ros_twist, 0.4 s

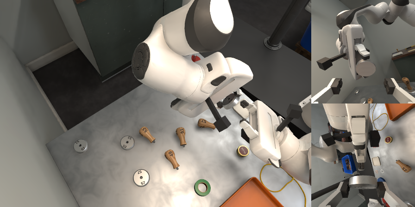R 481 85 279, -59 52 -62, 54 -31 -78, 48. L 470 143 255, 20 -88 44, -82 -40 -41, 76. Camera 823 163 796, -33 -34 -88, -71 70 0

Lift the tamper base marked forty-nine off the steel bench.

right_twist: {linear: {x: 0.001, y: 0.028, z: 0.001}, angular: {x: 0.07, y: 0.01, z: -0.01}}
right_gripper: {position: 0.038}
left_twist: {linear: {x: 0.000, y: 0.000, z: 0.000}, angular: {x: 0.00, y: 0.00, z: 0.00}}
left_gripper: {position: 0.076}
